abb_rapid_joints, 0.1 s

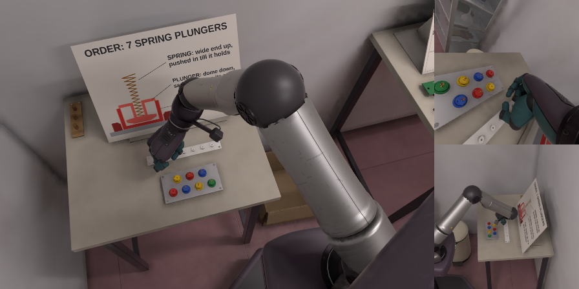R joints -39 52 -6 86 -125 -57 44, 409 382 32, 5 8 -100, -66 75 3, 4, tips 18 33 106, 18 61 108, 7 43 74, -10 40 66, -21 40 59. Torso joints 647. Base. Camera -7 271 898, 47 -3 -88, -10 -100 -2
MoveAbsJ [-38.7,52.4,-6.4,85.7,-124.7,-57.5,44.3], vmax, fine, tool0;
g_MoveTo 4.0;
Set_thumb [17.8,33.0,105.9];
Set_index [17.9,60.7,108.1];
Set_middle [6.5,43.4,74.2];
Set_ring [-9.6,39.9,65.9];
Set_little [-21.4,39.5,59.3];
Set_torso [647.0];
Set_base [0.0,0.0,0.0];

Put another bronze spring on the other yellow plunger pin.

MoveAbsJ [-39.1,56.8,-7.2,78.2,-125.2,-57.8,46.0], vmax, fine, tool0;
g_MoveTo 4.3;
Set_index [17.7,60.5,107.9];
Set_middle [6.5,43.5,73.5];
Set_ring [-9.7,39.9,65.5];
Set_little [-21.0,39.6,58.4];
Set_base [-0.2,-0.2,0.0];
